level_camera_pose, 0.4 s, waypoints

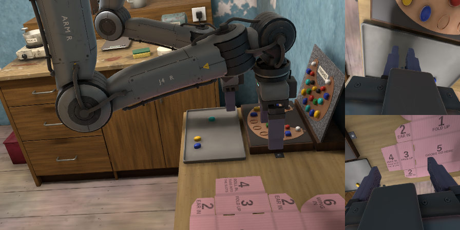R 157 408 631, 0 100 0, -7 0 -100, 94. L 119 543 1010, 0 100 0, -2 0 -100, 18. Base. Camera 609, -6 48 88, 99 13 0
R539602408500600500493500400094 L530636503500600500498500400018 B500500500

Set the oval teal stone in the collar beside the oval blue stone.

L516640508500600500502500400024
